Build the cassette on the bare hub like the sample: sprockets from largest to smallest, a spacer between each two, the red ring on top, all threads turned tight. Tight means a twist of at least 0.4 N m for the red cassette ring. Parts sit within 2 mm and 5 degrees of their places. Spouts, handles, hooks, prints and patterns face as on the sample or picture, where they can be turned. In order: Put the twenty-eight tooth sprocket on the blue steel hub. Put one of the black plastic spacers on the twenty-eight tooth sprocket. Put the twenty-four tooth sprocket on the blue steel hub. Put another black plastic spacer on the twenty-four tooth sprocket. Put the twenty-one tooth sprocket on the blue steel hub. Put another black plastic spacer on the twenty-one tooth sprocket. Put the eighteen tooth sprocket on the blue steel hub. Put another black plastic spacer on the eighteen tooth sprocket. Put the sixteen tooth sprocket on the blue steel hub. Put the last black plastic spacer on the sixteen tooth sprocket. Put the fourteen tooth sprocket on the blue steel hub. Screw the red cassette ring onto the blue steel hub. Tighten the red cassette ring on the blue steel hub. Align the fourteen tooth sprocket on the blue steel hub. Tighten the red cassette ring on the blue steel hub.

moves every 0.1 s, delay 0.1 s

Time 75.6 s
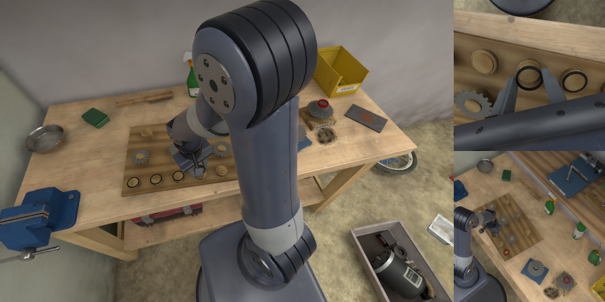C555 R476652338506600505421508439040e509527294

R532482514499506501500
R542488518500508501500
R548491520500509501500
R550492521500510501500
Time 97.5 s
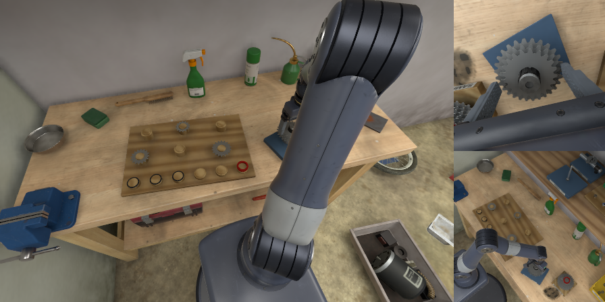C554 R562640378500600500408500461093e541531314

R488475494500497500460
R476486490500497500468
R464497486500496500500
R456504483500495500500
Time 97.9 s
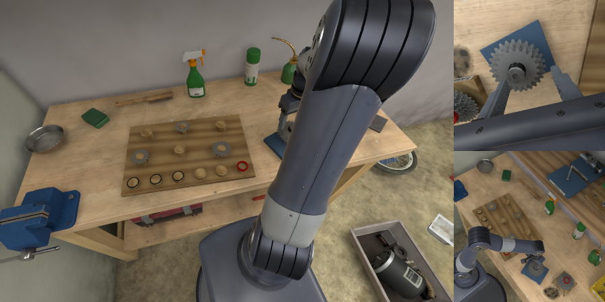C554 R552634374500600500410500457057e536527306

R452507481500494500500
R450507480500494501500
R450506479500494501500
R450506480500493501500
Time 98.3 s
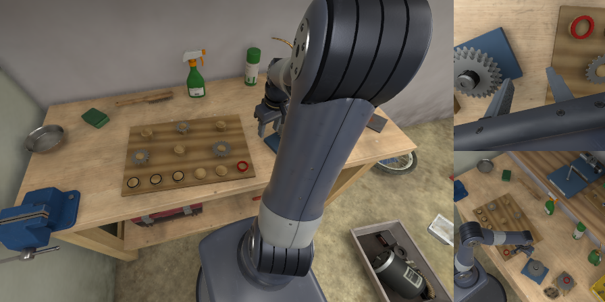C554 R531637366500600500414500449052e529525300

R450506480500493500500
R450507480500493500500
R450507480500492501500
R451507480499492501500
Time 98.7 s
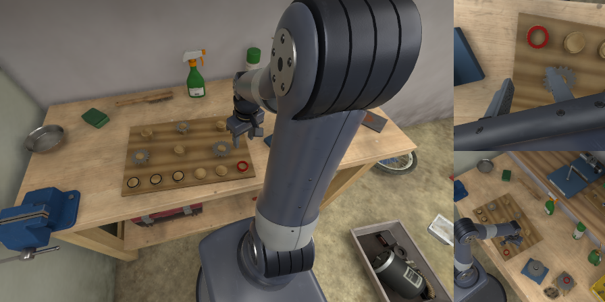C554 R510640357501600500420501440052e524524296

R451506481499493501500
R450507481500494501500
R450507480500494501500
R451506480500494501500
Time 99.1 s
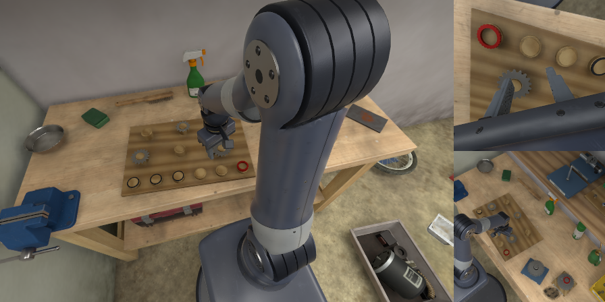C555 R486644346501600500427501431052e515526293

R451506481500494501500
R450507481499495501500
R452509482499496501500
R457513483500497501500
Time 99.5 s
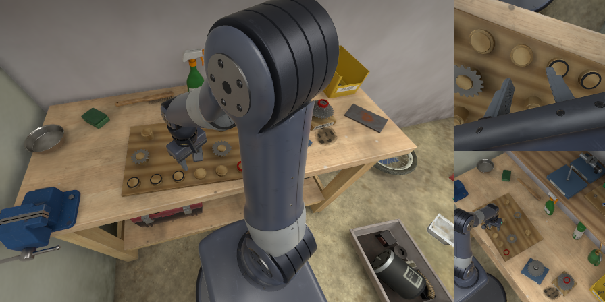C555 R465647338501600500433500426052e506528295

R468517487500498501500
R482518494
R494514498
R499507500
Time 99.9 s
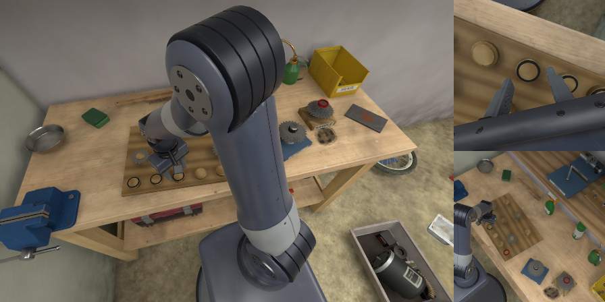C555 R456654334500600500434500425052e498531298

hold
hold
R501499500
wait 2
R502499500
hold
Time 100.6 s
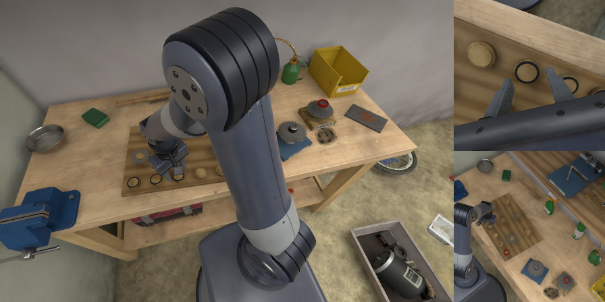C555 R456654334500600500434500425052e498531298

hold
hold
R501505500
R502511501
R502513501
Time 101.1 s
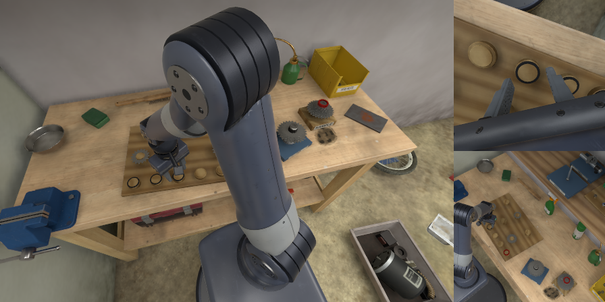C555 R457656334500600500434500425052e497532299

R502512501
R502508500
hold
hold
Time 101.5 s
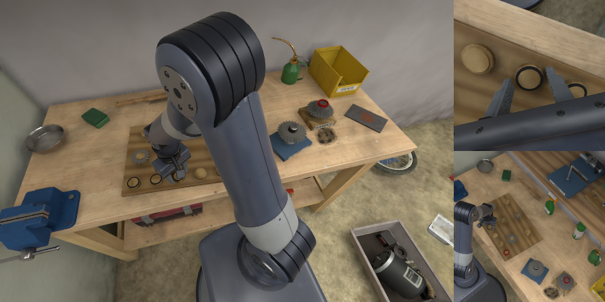C555 R457660335500600500434500425052e495533301

R501499500500500500482
hold
hold
hold
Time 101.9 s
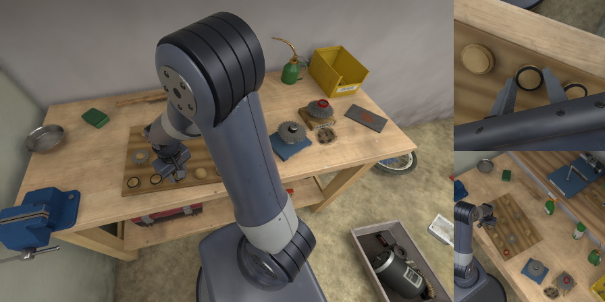C555 R457660335500600500434500425040e495533301

hold
hold
hold
R501499500
hold
hold
hold
R501499500499500501500
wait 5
R501498500499500501500
hold
hold
hold
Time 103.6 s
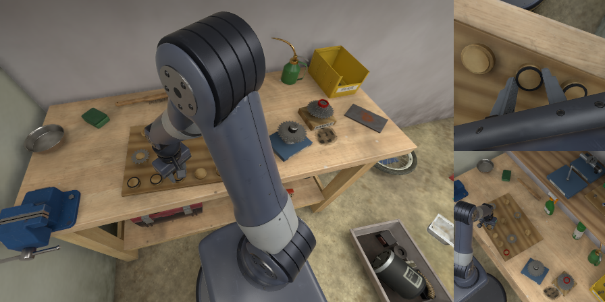C555 R457660335500600499434499425040e495533301

hold
R501498500498500502500
hold
hold
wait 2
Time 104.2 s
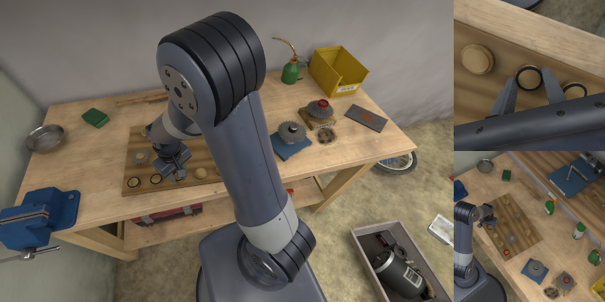C555 R457660335499600499434499425040e495533302

hold
R500498500498500502500
hold
hold
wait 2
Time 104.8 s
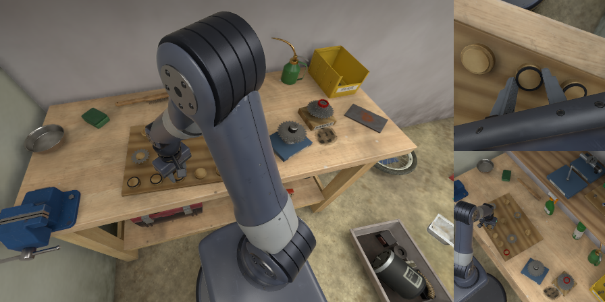C555 R457660335499600498434498425040e495533302

R501498499498500502500
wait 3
R501498499498500502500
hold
R501498500498500503500
hold
hold
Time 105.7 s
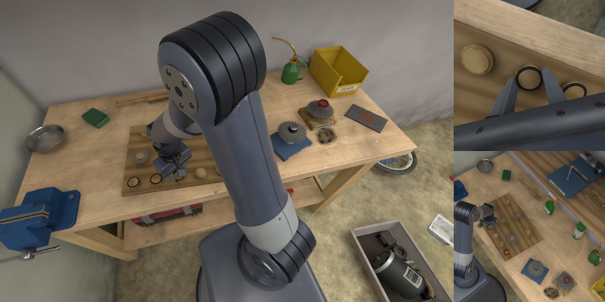C555 R457660335498600498434497425040e495533302

R500498499
R500498499497500503500
hold
hold
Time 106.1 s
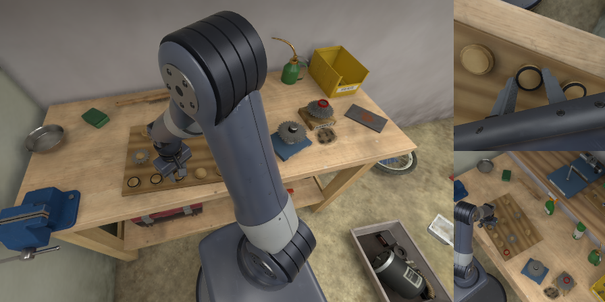C555 R457660335498600497434497425040e496533302

hold
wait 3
R500498499497500503500
hold
hold
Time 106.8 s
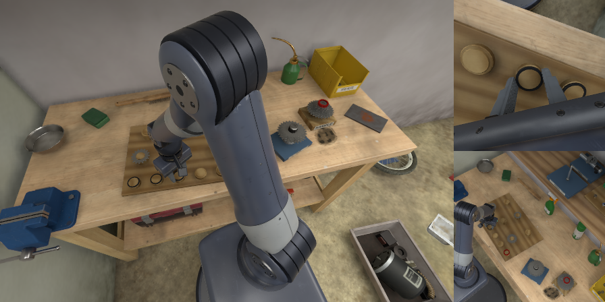C555 R457660335498600497434496425040e496533302

hold
hold
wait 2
R501497499
hold
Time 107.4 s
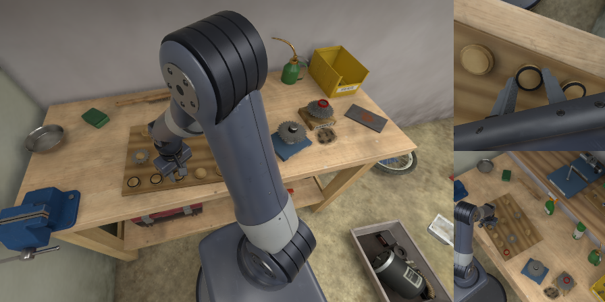C555 R457660335497600496434495425040e496533302

hold
R500498499
hold
hold
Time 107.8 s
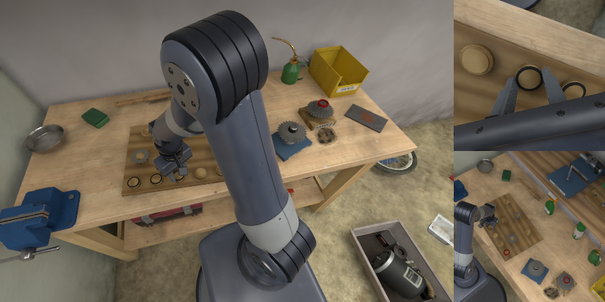C555 R457660335496600496434494425040e496533302

hold
R501497499499500502500
R501496499
R501495499
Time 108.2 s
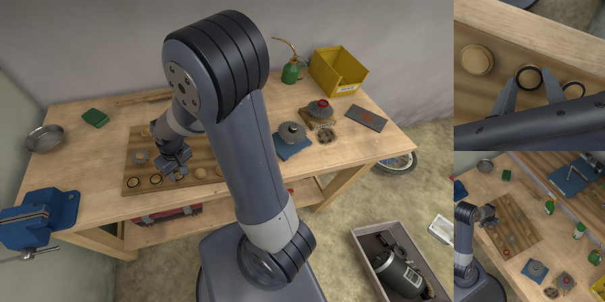C555 R457659334494600494434491425040e497533302

hold
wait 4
R501500500
hold
hold
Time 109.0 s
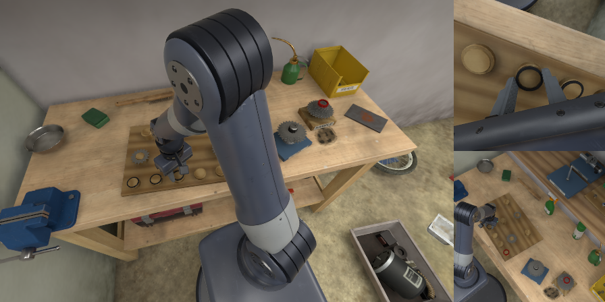C555 R457659335494600494434492425040e497533302

R501500500
hold
R501498500
R501490500
R502481500500502500500
R507474502500503499500
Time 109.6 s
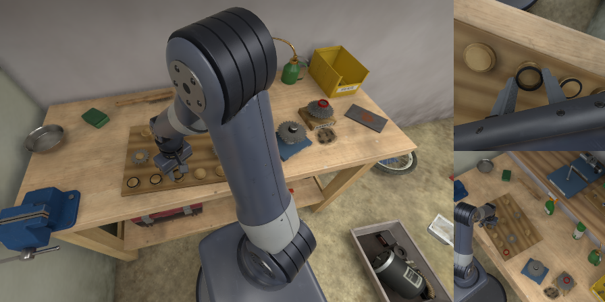C555 R457655335494600494434492426040e499531300

R515472505500504499500
R529479511500505499500
R541488516500507499500
R549492519500509499500
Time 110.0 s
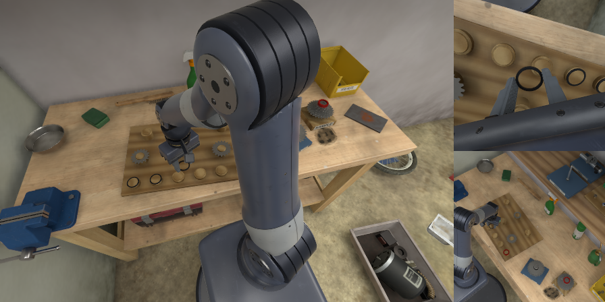C555 R468646339495600495428493431040e508527296

R552492520501510499500
R553493520501510499500
R553493520501511498500
R553493520501512498500
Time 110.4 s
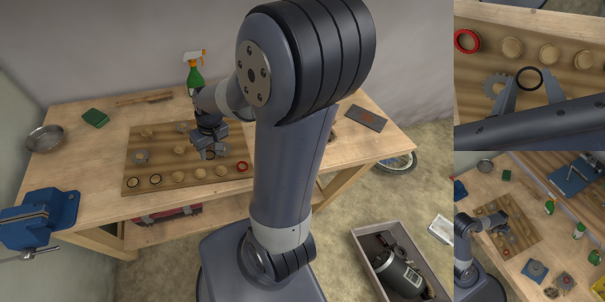C555 R490643348495600496418494443040e517526295

R553492521501512498500
R552492521501511498500
R553493521501511498500
R553493521501512498500
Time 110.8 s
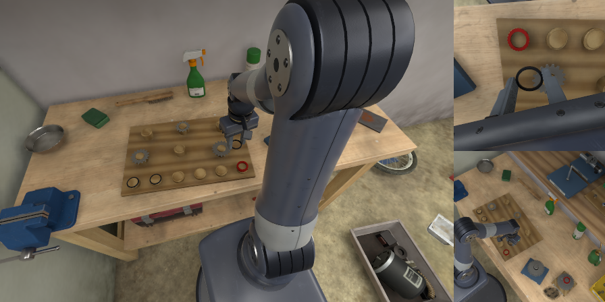C554 R515639360496600498409496459040e525524298

R553493521501511498500
R553492521501510498500
R553493521501510498500
R553493520500510498500
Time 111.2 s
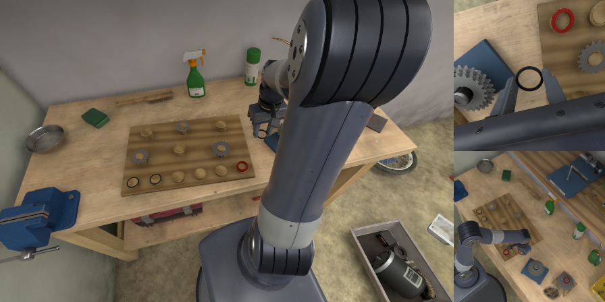C554 R537636368498600499403498474040e531525302

R553493520500508498500
R549495519501507498500
R544499517501505499500
R530506512500503499500
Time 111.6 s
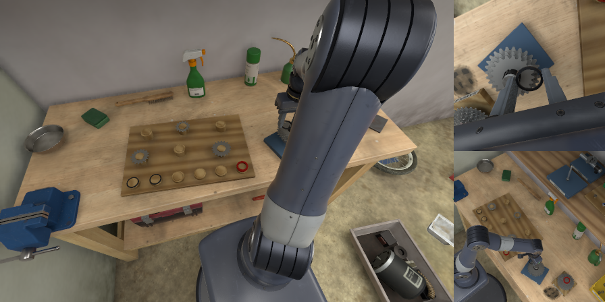C554 R558634376499600500401499484040e538528309

R517511507
R506508503
R501503500
hold
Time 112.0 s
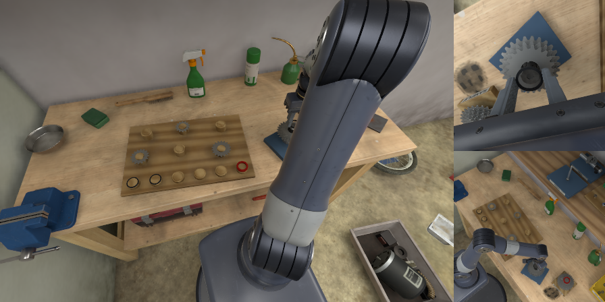C554 R562637378500600499401500485040e540530312

hold
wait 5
R499500499
R499501499
R500503500
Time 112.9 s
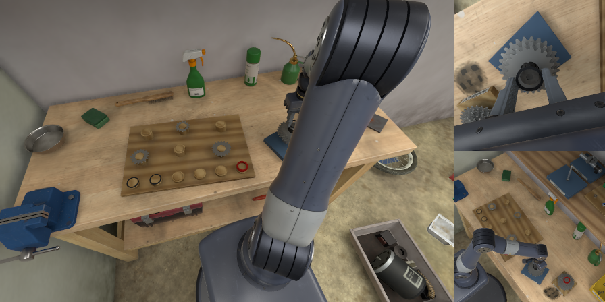C554 R562637378500600499401500485040e540530312

R500504500
R500505500
R500505499
R500505499
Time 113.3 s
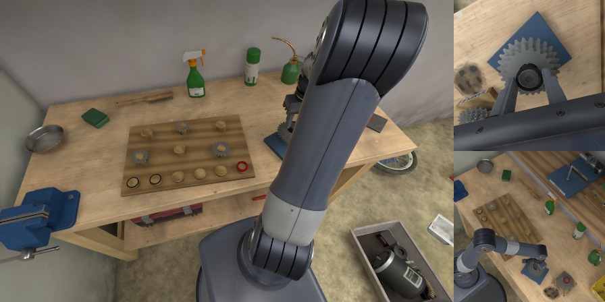C554 R562639378500600499401500485040e541531313

R500505500
R500505500
R500505500
R500505499
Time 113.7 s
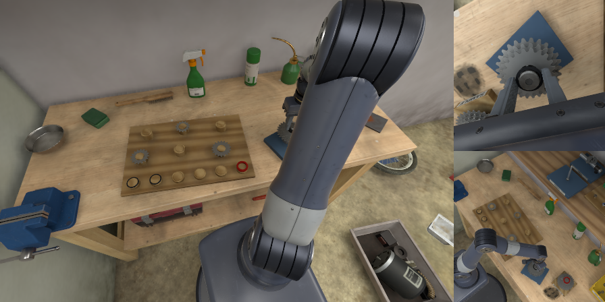C554 R562641378500600499401500485040e541531315

R500505499
R500504499
R500504499
R500504499
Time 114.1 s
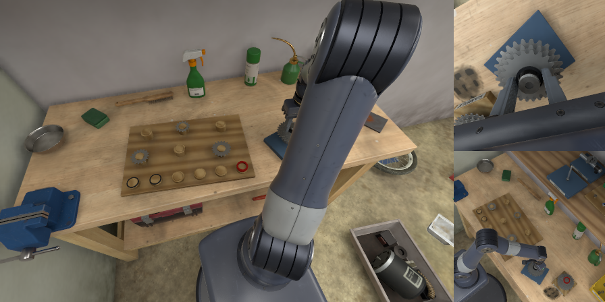C554 R562643378500600500401500485040e541532316

hold
R500500499
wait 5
R500500500500500500510
hold
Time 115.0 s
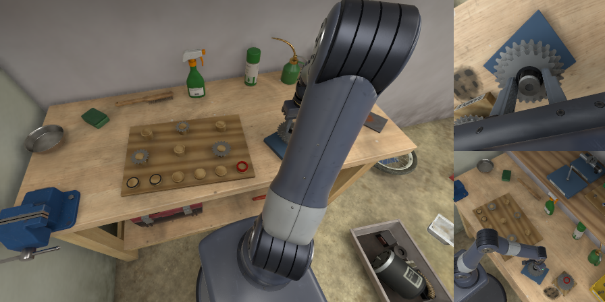C554 R562644378500600500401500485040e542532316

hold
hold
R500499499
R500493499
R500485500500499500535
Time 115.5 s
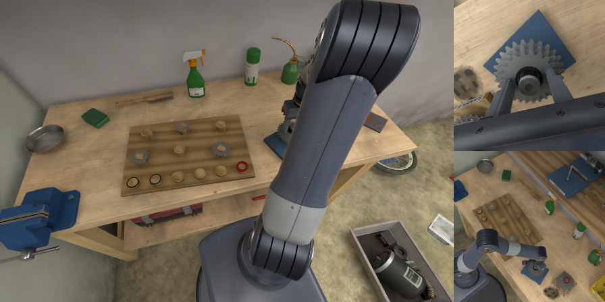C554 R562644378500600499401500485050e541532315

R497478499
R494475498500498500500
R484481496
R472494494500498500500
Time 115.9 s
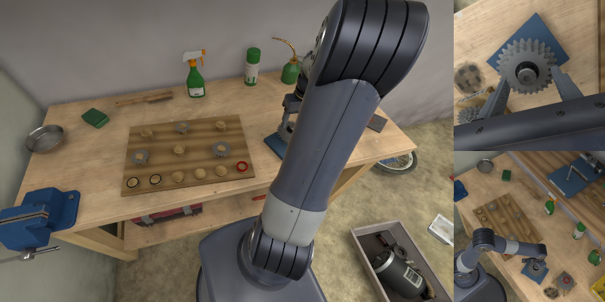C554 R560635378500600500401500483075e539529310

R461504492500497500500
R454509490500496501500
R450510489500495501500
R450511488500495500500
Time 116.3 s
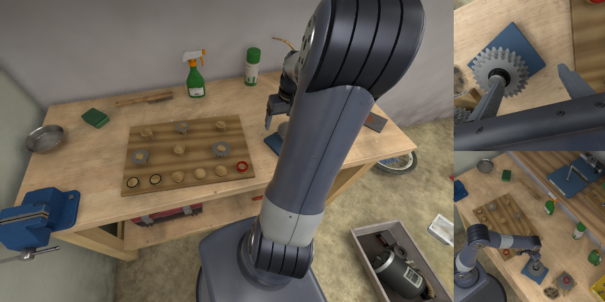C554 R542637374500600500402500479085e532527307

R449511488500495500500
R450510489500495501500
R450510489500496501500
R451511489500496501500
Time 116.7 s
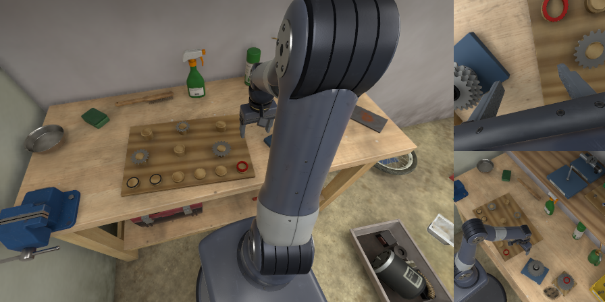C554 R521641369500600500404500471085e525527306

R451512489500497501500
R454511491500497501500
R465512492
R478513495
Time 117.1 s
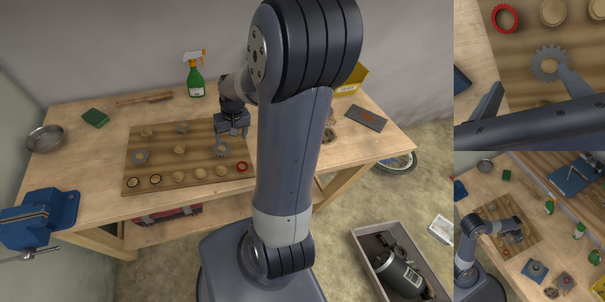C555 R498647362500600500406500466085e516529306

R490509498
hold
R501500500
hold
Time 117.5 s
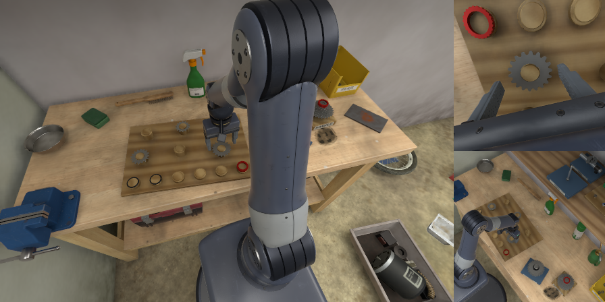C555 R494651362500600500406500466085e514530307

hold
hold
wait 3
R501505499
R500511499
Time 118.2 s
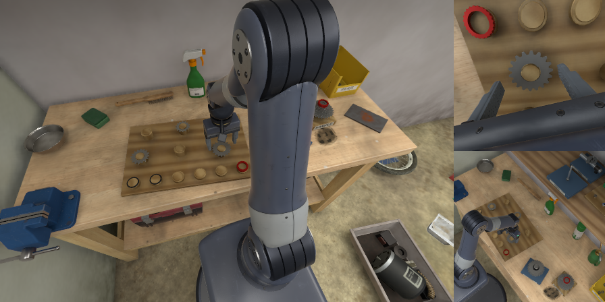C555 R494651362500600500406500466085e514530308

R499514500
R499513500
R500508499
hold
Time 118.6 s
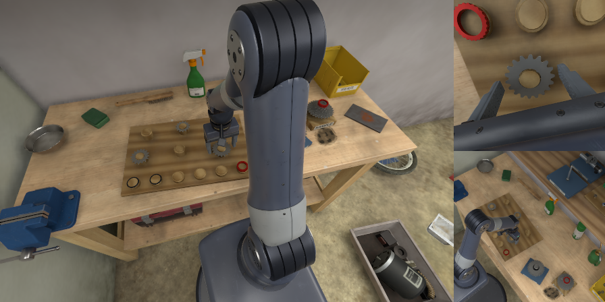C555 R494657361500600500406500466085e513532311

hold
R500499500500500500478
hold
hold
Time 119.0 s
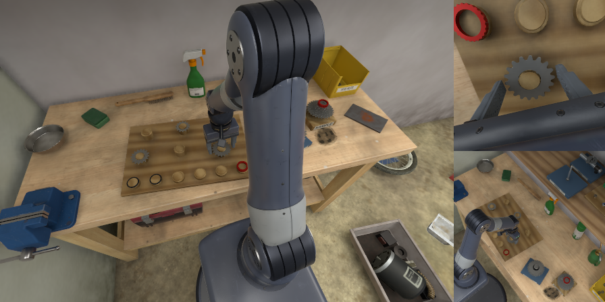C555 R494657362500600500406500466073e513532311

hold
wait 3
R501499500501500499500
hold
hold
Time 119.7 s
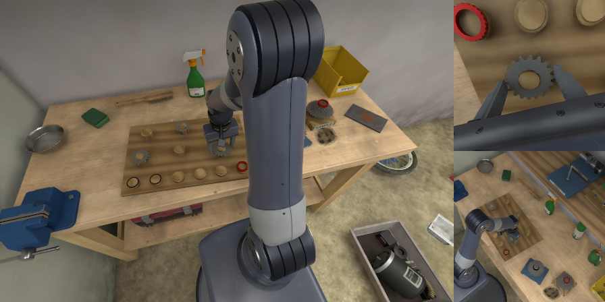C555 R494657361500600500406500466072e512532311

R501499500501500499500
hold
R501499500501500498500
hold
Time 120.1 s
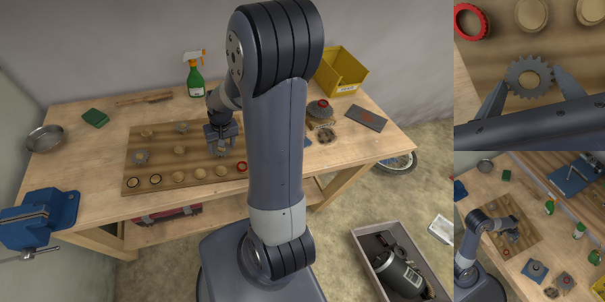C555 R494657362501600500406501466072e512532311

hold
R501499500501500498500
hold
R501499500501500498500
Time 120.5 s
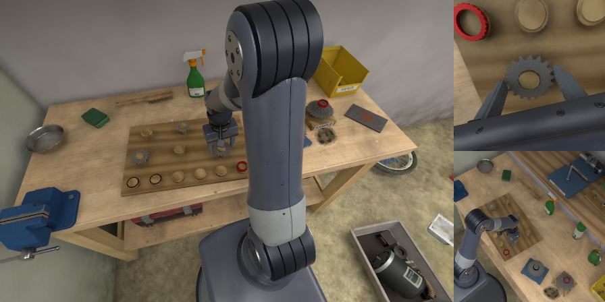C555 R494656362502600500406502466072e512532311

hold
R501499500501500498500
hold
R501499500501500498500
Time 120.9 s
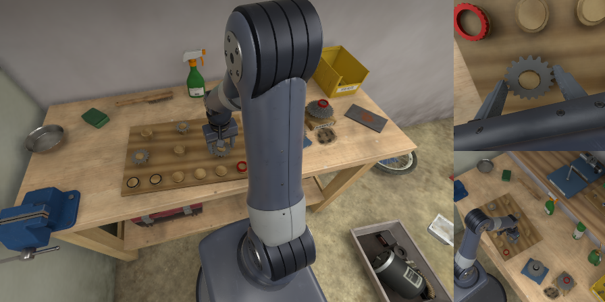C555 R494656362503600501406503466072e512532311

hold
R501499500501500498500
hold
R501499500501500498500
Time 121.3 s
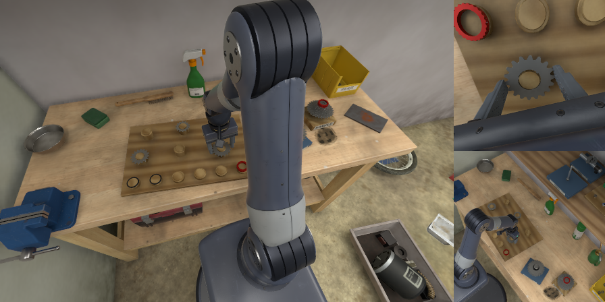C555 R494656362504600501406504466072e512532311

hold
R501499500501500497500
hold
hold
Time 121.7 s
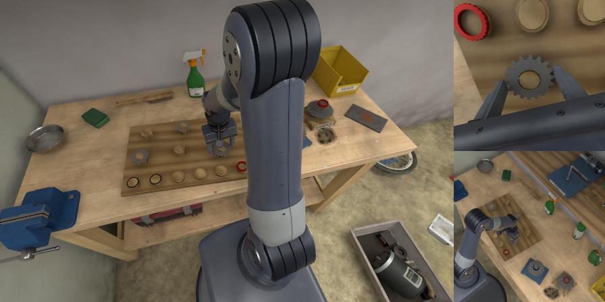C555 R494656362505600501406505466072e511532311

R501499500501500498500
hold
R501499500501500498500
hold
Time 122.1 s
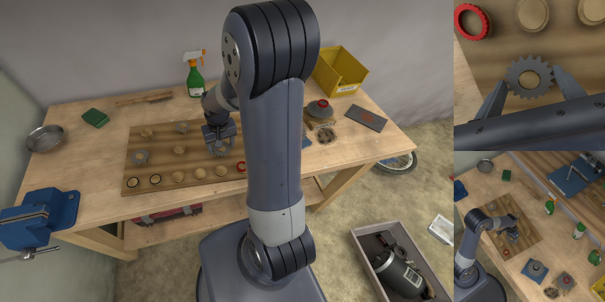C554 R496655364506600502406506467072e513531313

R501499500501500497500
hold
hold
R501499500501500498500
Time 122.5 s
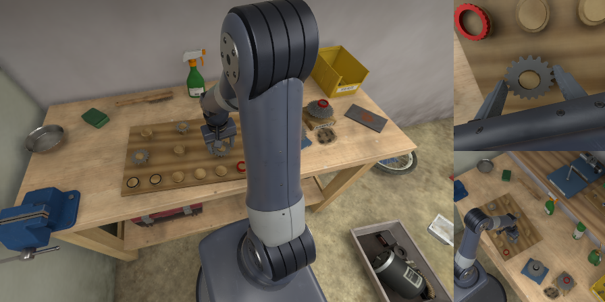C555 R494656362507600502406507466072e511532311

R501499500501500498500
hold
R501499500501500500500
hold
